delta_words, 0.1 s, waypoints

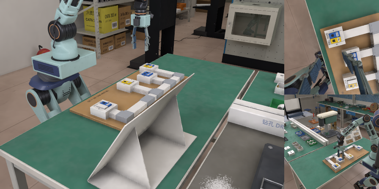R -3 430 1493, 1 100 0, 85 -1 -52, 70. Base. Camera 613, 1 45 89, 100 -2 0

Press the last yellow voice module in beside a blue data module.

done
